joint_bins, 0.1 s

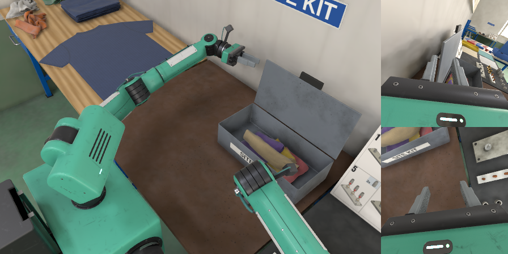R joints 131 61 -104 138 -84 78 -95, 441 -214 228, 42 11 -90, -10 -98 -17, 62. L joints 79 30 -52 46 139 -67 -63, 844 199 285, 29 -96 -5, -94 -29 17, 30. Torso joints 510. Base. Camera -7 -480 1012, 43 55 -71, 78 -63 -2

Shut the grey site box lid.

128 128 128 128 128 128 128 144 128 127 128 128 128 128 128 69 128 128 128 128
